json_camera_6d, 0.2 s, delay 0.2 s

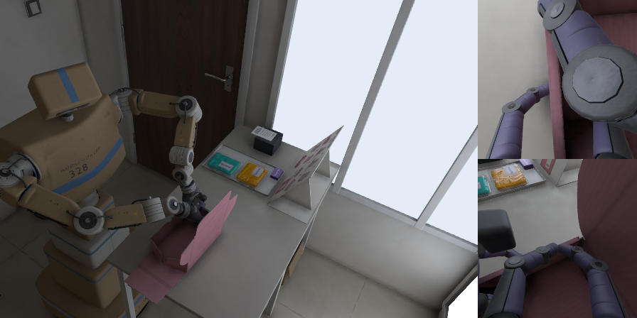R -110 227 1546, 61 24 75, 50 62 -61, 0, tips 0 -6 143, 0 8 145. L -169 249 1623, 21 85 48, -56 50 -66, 11, tips 0 12 143, 0 -15 146. Base. Camera 1297, 10 -74 -66
{"right": {"position": [-0.110, 0.227, 1.546], "rotation": [0.610, -0.750, -0.255, 0.503, 0.616, -0.606], "gripper": 0.000, "thumb": [0.000, -0.006, 0.143], "index": [0.000, 0.008, 0.145]}, "left": {"position": [-0.169, 0.249, 1.623], "rotation": [0.801, 0.130, -0.585, -0.561, 0.503, -0.657], "gripper": 0.011, "thumb": [0.000, 0.012, 0.143], "index": [0.000, -0.015, 0.146]}, "base": [0.000, 0.000, 0.000]}

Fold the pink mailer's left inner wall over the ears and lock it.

{"right": {"position": [-0.113, 0.229, 1.547], "rotation": [0.629, -0.744, -0.227, 0.506, 0.613, -0.606], "gripper": 0.017, "thumb": [0.000, -0.019, 0.148], "index": [0.000, 0.015, 0.148]}, "left": {"position": [-0.168, 0.248, 1.623], "rotation": [0.814, 0.116, -0.569, -0.553, 0.453, -0.699], "gripper": 0.012, "thumb": [0.000, 0.012, 0.143], "index": [0.000, -0.016, 0.146]}, "base": [0.000, 0.000, 0.000]}
